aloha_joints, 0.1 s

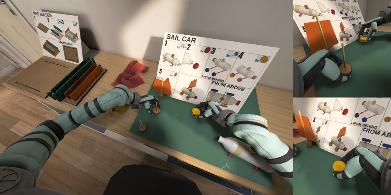R joints 21 50 -23 128 53 -67 90, 469 -150 38, 6 60 -80, 99 -11 -1, 21, tips 13 16 104, 13 60 105, 5 38 53. L joints 39 43 -38 112 81 -59 48, 454 42 18, -30 -53 -79, -87 50 -1, 21, tips 13 -16 104, 13 -60 105, 5 -38 53. Torso joints 163. Base. Head 11 42. Camera 193 16 514, 55 15 -82, 19 -98 -5
[0.673, 0.758, -0.657, 1.952, 1.409, -1.030, 0.844, 0.26, 0.013, -0.016, 0.104, 0.013, -0.060, 0.105, 0.005, -0.038, 0.053, 0.368, 0.869, -0.396, 2.238, 0.921, -1.168, 1.569, 0.26, 0.013, 0.016, 0.104, 0.013, 0.060, 0.105, 0.005, 0.038, 0.053, 0.163, 0.000, 0.000, 0.000, 0.198, 0.739]

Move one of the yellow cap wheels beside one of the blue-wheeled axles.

[0.672, 0.759, -0.656, 1.952, 1.410, -1.030, 0.844, 0.07, 0.014, -0.026, 0.102, 0.014, -0.050, 0.103, 0.005, -0.037, 0.053, 0.452, 0.663, -0.501, 2.245, 0.755, -1.393, 1.764, 0.07, 0.014, 0.030, 0.102, 0.015, 0.046, 0.102, 0.005, 0.038, 0.053, 0.163, 0.000, 0.000, 0.000, 0.198, 0.739]
